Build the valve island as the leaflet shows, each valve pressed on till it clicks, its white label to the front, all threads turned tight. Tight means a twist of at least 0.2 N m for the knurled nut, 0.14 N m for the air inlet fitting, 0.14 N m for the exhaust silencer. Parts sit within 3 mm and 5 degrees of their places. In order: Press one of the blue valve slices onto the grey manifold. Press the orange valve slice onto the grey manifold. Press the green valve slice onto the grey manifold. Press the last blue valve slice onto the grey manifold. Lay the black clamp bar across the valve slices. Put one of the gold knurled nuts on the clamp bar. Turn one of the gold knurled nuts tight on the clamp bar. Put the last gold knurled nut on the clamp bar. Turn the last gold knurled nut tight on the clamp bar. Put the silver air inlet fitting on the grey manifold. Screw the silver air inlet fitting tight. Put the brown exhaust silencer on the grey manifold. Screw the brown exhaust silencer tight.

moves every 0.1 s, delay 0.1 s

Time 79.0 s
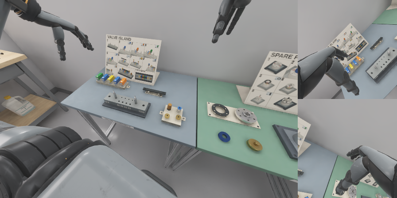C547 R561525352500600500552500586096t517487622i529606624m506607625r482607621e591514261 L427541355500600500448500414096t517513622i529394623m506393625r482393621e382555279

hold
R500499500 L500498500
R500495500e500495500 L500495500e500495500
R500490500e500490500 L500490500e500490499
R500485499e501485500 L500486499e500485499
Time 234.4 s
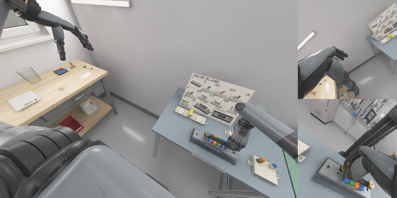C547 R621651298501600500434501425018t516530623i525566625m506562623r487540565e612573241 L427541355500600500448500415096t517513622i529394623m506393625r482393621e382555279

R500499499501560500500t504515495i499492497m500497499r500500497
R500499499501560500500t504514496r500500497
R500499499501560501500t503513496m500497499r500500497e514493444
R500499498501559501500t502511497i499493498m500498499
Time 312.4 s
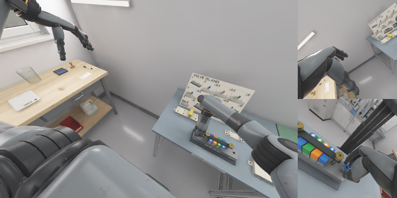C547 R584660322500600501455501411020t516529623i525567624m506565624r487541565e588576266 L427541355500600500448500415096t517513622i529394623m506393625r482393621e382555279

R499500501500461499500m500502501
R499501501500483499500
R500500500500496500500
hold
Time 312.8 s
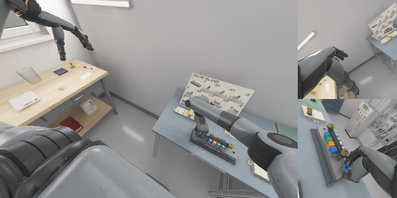C547 R584660323501600501508501400025t517526624i525567624m506567624r487541566e586574268 L426541355500600500448500415096t517513622i529394623m506393625r482393621e382555279

hold
Rt500502500m500499500
R499501500t500505500i500496500m500495500
R499501500t500505500
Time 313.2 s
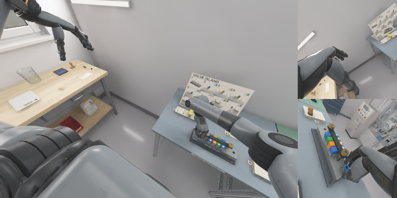C547 R584660323500600501508501400025t517526624i525567624m506567625r487541566e586574268 L426541355500600500448500415096t517513622i529394623m506393625r482393621e382555279

R500500500500504500500t500504500i500496500m500496500
R501500500500523500500t500502499i500499499m500499499
R501500499500543500500t501510497i500496499m500496498r500500498
R501501499500552500500t501514495i500494498m500495497r500500497
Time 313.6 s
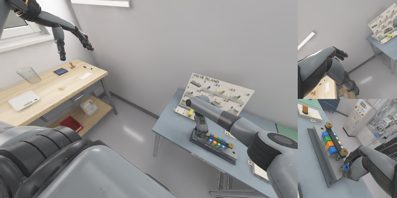C547 R584660323501600501494501400016t517531624i525565624m506562624r487541566e585575268 L426541355500600500448500415096t517513622i529394623m506393625r482393621e382555279

R502501499500554501500t502517494i499492498m500494497e521502485
R502500498501554501500t503519493i499491497m500494497r500500497
R501500498501554501500t503515495i499492498m500495498
R501500498500554501500t501505499i500497500m500498500r500500501e540500459
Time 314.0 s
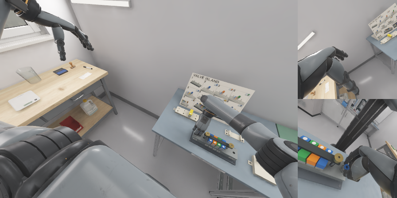C547 R584660322501600501425501433012t516534622i525564624m506560623r487541563e593577261 L426541355500600500448500415096t517513622i529394623m506393625r482393621e382555279

R500499498500547501500t500499500i500501500m500501500
R500500498500510501500t500498500i500501500m500501500
R499500499500470501500t501498500i500502500m500502500
R498500501500449500500t501498500i500502500e463499539
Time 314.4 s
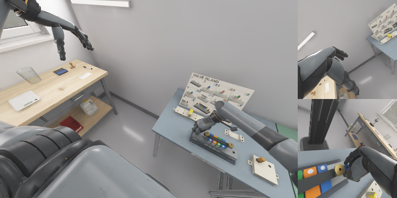C547 R584660323501600500402501481016t515532623i525565624m506563623r487541564e604577251 L426541355500600500448500415096t517513622i529394623m506393625r482393621e382555280

R498500501500445499500i500501500
R499499501500445499500
R499499500500445499500t501501501i500498500m500500501r500500503e472495522
R499499499500445498500t501502501i500496500m500499501
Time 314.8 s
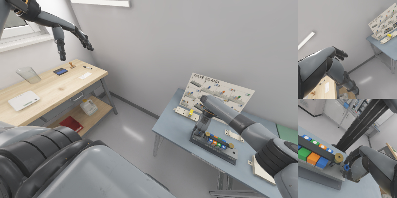C547 R584660322500600501442501418019t516530623i525566624m506563623r487541564e589577264 L426541355500600500448500414096t517513622i529394623m506393625r482393621e382555279

R500500500500453498500i500496500
R500500500500490499500t501506498m500498499
R501500500500530500500t502517494i499493497m500493497r500500497
R502501500500550500500t502525490i499488495m500490495e508502493
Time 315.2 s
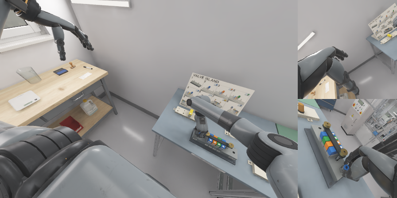C547 R584660323501600501492501400016t517531624i525564625m506562624r487541567e586575268 L426541355500600500448500415096t517513622i529394623m506393625r482393621e382555279

R501501499500554501500t503521492i499489496m500492497r500500497
R501500498500554501500t504521492i499488496m500492497r500500497
R501500498501555501500t503516495i499491498m500494498r500500498e540501466
R501500498501555501500t501506498i500497499m500498499r500500501
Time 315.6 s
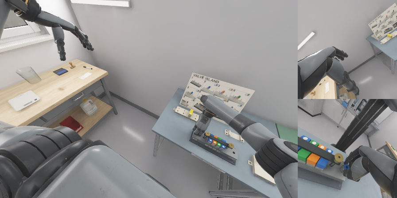C547 R584660322501600500426501433012t516533622i525563624m506559623r487541563e593577262 L426541355500600500448500415096t517513622i529394623m506393625r482393621e382555279

R500500498500547501500t500499500i500501500m500501500
R500500498500510501500i500501500m500502500
R500500499500470500500t501499500i500502500m500502500e480498525
R499501501500450499500t501498500i500502500
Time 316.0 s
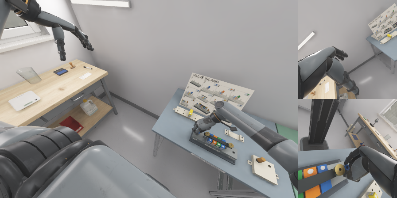C547 R584660323500600501402500481016t515532623i525565624m506562624r487541564e604578251 L426541355500600500448500415096t517513622i529394623m506393625r482393621e382556280

R498500502500446499500m500500499
R498499500500445499500i500499500
R499498499500445499500t501501501m500500502r500500503e473495523
R500499499500445499500t501502501i500497501m500499502
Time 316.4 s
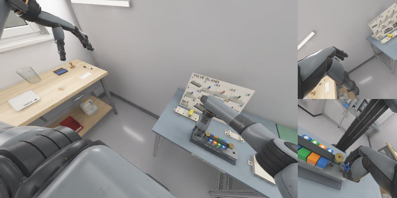C547 R584660322500600501442501418018t516530623i525566624m506563623r487541564e590577264 L427541355500600500448500414096t517513622i529394623m506393625r482393621e382555279

R499500500500452499500i500497500
R499501501500490499500t501505499i500499500m500498499
R500500500500530499500t502518494i499493497m500493496r500500497
R501501499500550500500t503525491i499489496m500489495e510501494
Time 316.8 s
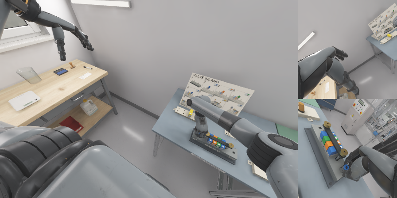C547 R584660323500600501492501400016t517531624i525564625m506562625r487541567e586576268 L426541355500600500448500415096t517513622i529394623m506393625r482393621e382555279

R501501499500554501500t502520493i499490497m500492497r500500497
R501500499500555501500r500500497
R501500498500555501500t502514496i499493498m500495498r500500498
R501500498500554501500t501505499i500497499m500498499r500500501e540502458
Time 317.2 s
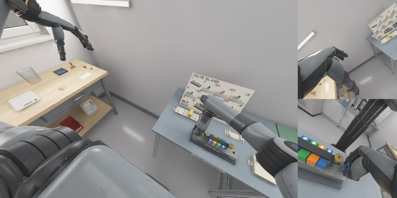C547 R584660322501600501425501433012t516533623i525563624m506559623r487541563e593577262 L426541355500600500448500415096t517513622i529394623m506393625r482393621e382555279

R500500498500547501500t501500500i500501500m500500499
R500500498501510501500t501499500i500501500m500501500
R500500499501470500500t501499500i500502500m500502500
R499501501500450499500t500498500i500502500m500501500e464496540
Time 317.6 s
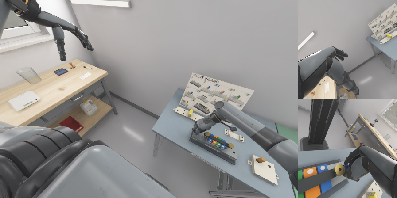C547 R584660323500600501402500481016t516531623i525565624m506562624r487541564e604578250 L426541355500600500448500415096t517513622i529394623m506393625r482393621e382556280

R498500501499446499500t500497500i500503500m500502500
R498499501500445499500i500501500
R499499500500445499500t500502500i500498500m500499501r500499503
R500499499500445499500i500496500m500498501e484495513
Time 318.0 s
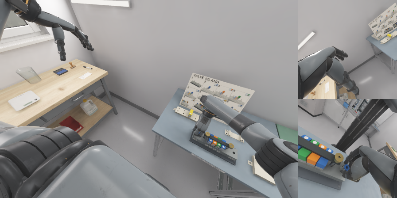C547 R584661322500600501442501418021t516529623i525567624m506564624r487541564e590577264 L426541355500600500448500414096t517513622i529394623m506393625r482393621e382556279

R499499500500452499500i500496500r500500502
R499500501500490499500i500501500m500500499
R500501500500530499500t501507498i500499499m500498498r500500499
R501501499500550500500t502514496i500494498m500494498r500500497
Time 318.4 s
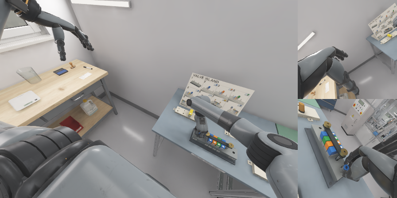C547 R584660323500600501493501400017t516530624i525565625m506562624r487540567e585576268 L426541355500600500448500415096t517513622i529394623m506393625r482393621e382556279

R502501499500554501500t503520493i499491497m500491497e521501485
R502500498500555501500t504525490i499488496m500491496r500500497
R502500498500555501500t503518494i499491498m500494498
R501500497500555501500t501505499i500497500m500499500r500500501e541502458
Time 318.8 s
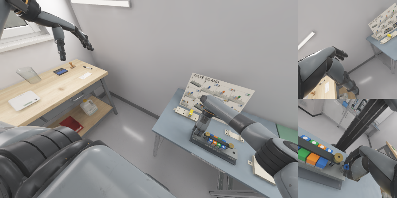C547 R584661322501600501426501433011t515534623i525564624m506558623r487540563e593577262 L426541355500600500448500415096t517513622i529394623m506393625r482393621e382555279

R501499497501548501500t501498500i500501500m500501500
R500500497501510501500t501498500i500502500m500502500
R500500499500470500500t501498500i500502500m500502500
R499501501499450499500t501498500i500503500m500501499e463496541
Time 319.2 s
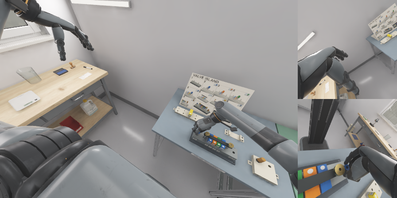C547 R584660323500600501402501481016t515531623i525565624m506561624r487540564e604578250 L426541355500600500448500415096t517513622i529394623m506393625r482393621e382555280

R498500501499446499500t501498500i500501500m500501499
R499499501500445499500i500499500
R499499500500445499500t500498500m500502500
R499499499500446499500t500498500i500499500m500503501r500500501e484495513
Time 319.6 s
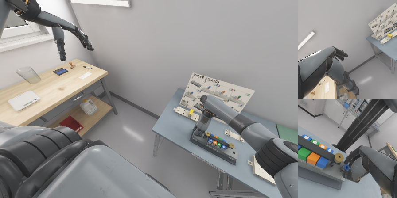C547 R584661322500600501443501418020t516529623i525567624m506563623r487540564e590577264 L427541355500600500448500414096t517513622i529394623m506393625r482393621e382555279

R499499500500449499500i500501500m500504501r500500502
R499499501500468499500t501498500m500503501
R499500500500488499500t501499501m500502501
hold
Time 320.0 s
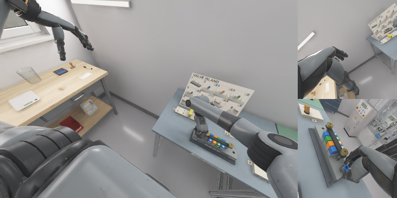C547 R583660323500600501506501400023t516527623i525567624m506567624r487540566e586575268 L426541355500600500448500415096t517513622i529394623m506393625r482393621e382555279

Ri500501500
Rt500503500i500499500m500498500
R500500500t500506500i500496500m500495500
hold
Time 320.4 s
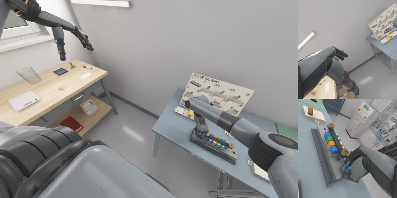C547 R583660322501600501508501400024t517527624i525567624m506567624r487540566e586575268 L426541355500600500448500415096t517513622i529394623m506393625r482393621e382555279

Ri500496500m500496500
R501500500499504501500t500504499i500499500m500499500
R501500500500523501500t501510497i500496499m500497499r500500497
R501501500500543500500t501508498i500497499
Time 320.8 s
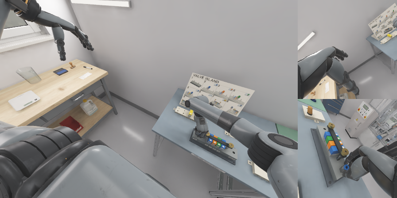C547 R584660323500600501506501400016t517531624i525564625m506562625r487540566e585575268 L426541355500600500448500415096t517513622i529394623m506393625r482393621e382555279

R501501499500552500500t502508498i500495499m500496499r500500497e509502493
R501501498500554501500t502508498i500494499r500500497
R502500498500554501500t502510498m500497499r500500497
R502500498500554501500t501508498i500496499m500498499e538504466
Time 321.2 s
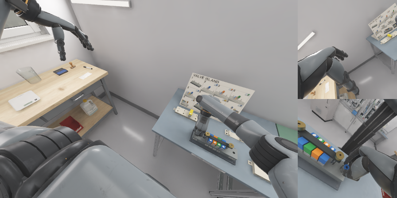C547 R584660322501600501440501420013t516533623i525564625m506561624r487540562e589577265 L426541355500600500448500415096t517513622i529394623m506393625r482393621e382555279

R501500498501554501500t501503500i500499500m500499500r500500501
R501500498501547501500t501499500i500501500m500501500r500500502e536500459
R500500499500510501500t501499500i500502500m500502500
R500501499500469500500t501498500i500502500m500502500
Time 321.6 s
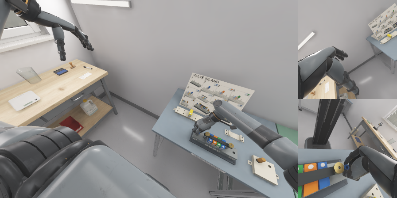C547 R584660322501600500401501484015t515532624i525564625m506562625r487540562e604578249 L426541355500600500448500415096t517513622i529394623m506393625r482393621e382555279

R499501501500449500500t500497500i500503500m500501500
R498500502500446500500t500496500i500503500m500503500e461496538
R498499501500445499500i500501499m500503499
R500498500500444499500t501503500i500495500m500497500r500500504
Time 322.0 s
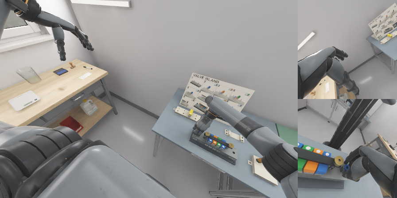C547 R584661322499600501427500432021t516529624i525568625m506565625r487540562e593577262 L426541355500600500448500414096t517513622i529394623m506393625r482393621e382555279

R500499499500445499500t501506499i500497500m500497500
R499500500500452499500t502517495i499493498m500492497r500500501e494495505
R499500500500489499500t500501500i500497500m500498500r500500501
R500500500500530500500t500509498i500495499m500496499r500500499
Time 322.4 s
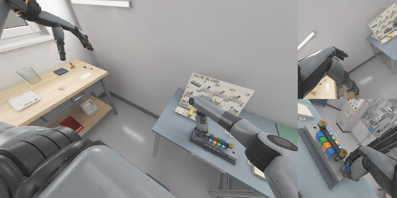C547 R584660323500600501494501400015t517532623i525564624m506562624r487540566e585576268 L426541355500600500448500415096t517513622i529394623m506393625r482393621e382555279

R501500499500550500500t501518494i499490497m500493497r500500497
R501501499500553500500t502522492i499489496m500491496e520501486
R501500499500554501500t502517494i499491497m500493497r500500497
R500500499501554501500t502512496i500494498m500495498
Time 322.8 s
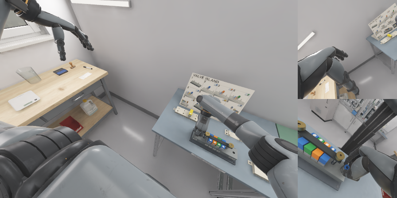C547 R584661322501600500440501420012t516533623i525562624m506561624r487540563e589577265 L426541355500600500448500415096t517513622i529394623m506393625r482393621e382555279

R500500499501554501500t501504499i500498499m500498499r500500501e542502458
R500499498500547501500t500499500i500501500m500501500
R500500499500510501500t500499500i500501500m500501500
R500500500500469500500t500498500i500502500m500501500
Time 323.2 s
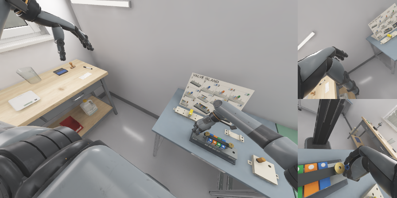C547 R584660322500600500401500484015t516532623i525563624m506562624r487540563e604578250 L426541355500600500448500415096t517513622i529394623m506393625r482393621e382555280

R499500502500449499500t500498500i500502500m500501500
R498500502500445499500t500497500i500503500m500503499e460495540
R499500501500445499500t500497500i500501500
R500499499500445499500t501502500i500498500m500498500r500500503
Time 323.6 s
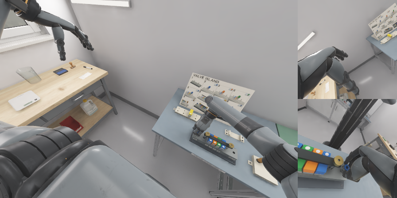C547 R584661322500600501427500432020t516529623i525566624m506565624r487540563e593577261 L427541355500600500448500414096t517513622i529394623m506393625r482393621e382555279

R500499498500444499500t501504500i500496500m500498501
R500499500500451499500m500497501e495494506
R500500501500489499500i500501500m500501500
R501500500500530499500t501514495i500494498m500495497r500500499
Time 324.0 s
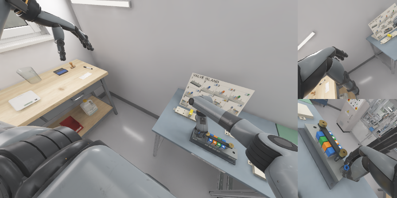C547 R584660323500600501495501400017t517530624i525564624m506564624r487540566e585576268 L426541355500600500448500415096t517513622i529394623m506393625r482393621e382555279

R501501499500550500500t503525490i499488496m500490495r500500497
R502501499500554501500t504527489i499486495m500489495e519502486
R502500498500555501500t504526489i499484495m500490496r500500497
R501500497500555501500t503520493i499488497m500493498
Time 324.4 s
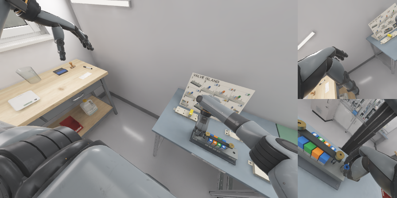C547 R584661322501600501440501420012t516534622i525564624m506560622r487540564e589577264 L426541355500600500448500415096t517513622i529394623m506393625r482393621e382555279

R501500497500554501500t501507498i500496499m500497499r500500501e541504458
R501500498500547501500t501500500i500501500m500501500
R500500498500510501500t501499500i500502500m500501500
R499500499500470500500t501498500i500502500m500502500e480497525
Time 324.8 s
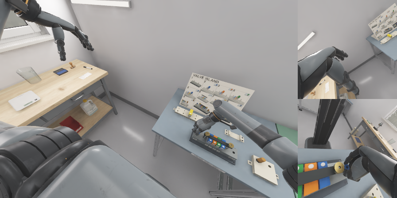C547 R584661322501600500401501484014t515533623i525564624m506561623r487540563e604578249 L426541355500600500448500415096t517513622i529394623m506393625r482393621e382555279

R499501501500449499500i500502499m500501499
R499500502500445499500i500501500
R498499500500445499500
R499498499500445499500t501500501m500501502r500500503e473495521
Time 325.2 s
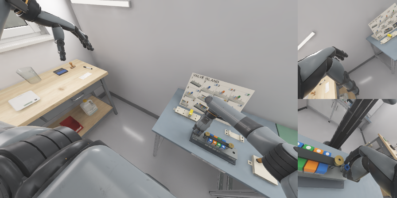C547 R584661322500600501427501432018t516531623i525567624m506564622r487540564e592577262 L426541355500600500448500414096t517513622i529394623m506393625r482393621e382555279

R500499499500445499500t501499501i500496500m500499502
R500500500500452499500t501499500
R499500500500490499500i500496500m500497501
R500500500500530499500t501514496i500496498m500495498r500500499
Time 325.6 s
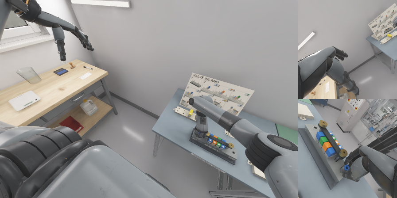C547 R584661323500600501495501400018t517530624i525564624m506563624r487540567e585576268 L426541355500600500448500415096t517513622i529394623m506393625r482393621e382556279

R501501500500550500500t503526491i499490496m500491495r500500497e509502495
R502501500500554501500t504530488i499487495m500489494
R501500499500554501500r500500497
R501500498500554501500t503520493i499489497m500492497e538503466
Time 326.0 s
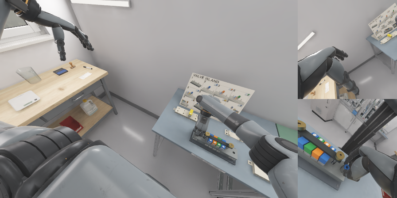C547 R584660322501600501440501420012t516534622i525563624m506561623r487540564e589577264 L426541355500600500448500415096t517513622i529394623m506393625r482393621e382555279

R500501498500554501500t501507498i500496499m500497499r500500501
R500500498500547501500t500499500i500501500m500501500
R500500499501510501500t500498500i500501500e509499490
R500501500501470500500t501498500i500502500m500502500
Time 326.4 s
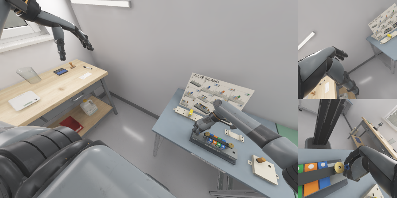C547 R584660322501600500401500484014t515533623i525564624m506562624r487540564e604578250 L426541355500600500448500415096t517513622i529394623m506393625r482393621e382555279

R499501501500449499500t501498500i500502500
R498500501500445499500
R498499501500445499500i500499500e464495531
R499499499500445499500t500499500i500499500m500502500
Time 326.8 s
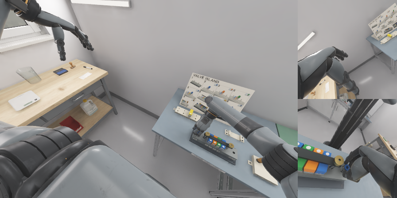C547 R584661322500600501427501432019t516530623i525566624m506564624r487540565e593578261 L426541355500600500448500414096t517513622i529394623m506393625r482393621e382555279

R500499499500445499500r500500501
R499500500500449499500t500498500
R499500501500468499500
R500500500500488499500i500501500m500501500
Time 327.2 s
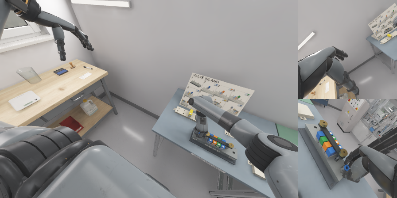C547 R584661323500600501497501400020t516529623i525566624m506566624r487540565e585576268 L426541355500600500448500415096t517513622i529394623m506393625r482393621e382555279

Rt500499500r500500501
Rt501498501m500501501
Ri500501501
hold
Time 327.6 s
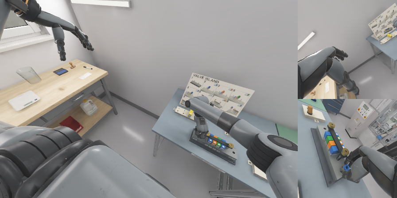C547 R584661322500600501507501400023t516527623i525566624m506567624r487540566e586576267 L426541355500600500448500415096t517513622i529394623m506393625r482393621e382555279

Rt500505500i500496500m500495500
R499500500500499500500i499494500
Rt500503499i500498499m500499499
R500499500t501507498i500496499m500497499r500500499
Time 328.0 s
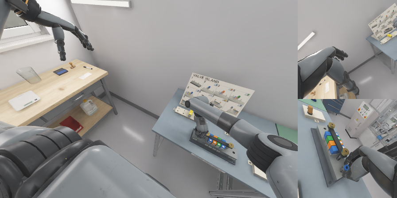C547 R584661322500600501508501400017t517530624i525564625m506563625r487540566e586576267 L426541355500600500448500415096t517513622i529394623m506393625r482393621e382555279

R500499500500512500500t501513496i499493498m500495498r500500497e498498503
R501500500500534500500t500507498i500495499m500497499
R501500500500549500500t501507498r500500497
R501500499500554501500t502509498i500494498m500497499r500500497
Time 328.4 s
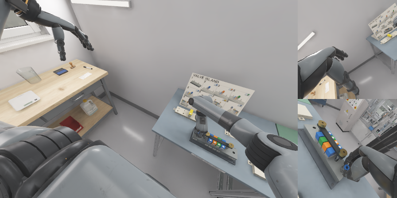C547 R584661322501600501476501403014t516532623i525563625m506561624r487540564e585576268 L426541355500600500448500414096t517513622i529394623m506393625r482393621e382555279

R501500499500554501500t502511497i499493498e527501481
R501500499500554501500t502512497m500496499r500500497
R501500499501554501500t501506498i500497499m500498499r500500499
R501500498501554501500t500499500i500501500m500501500r500500501e541502455
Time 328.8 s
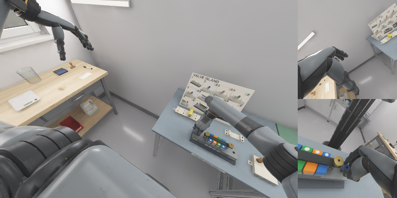C547 R584660322501600500413501450013t516533623i525563625m506561624r487540560e595577260 L426541355500600500448500415096t517513622i529394623m506393625r482393621e382555279

R500499499500530501500r500500502
R500500499500487501500t500498500i500501500m500502500
R499501501501456500500t500497500i500502500m500501500
R498500502500446499500m500502500
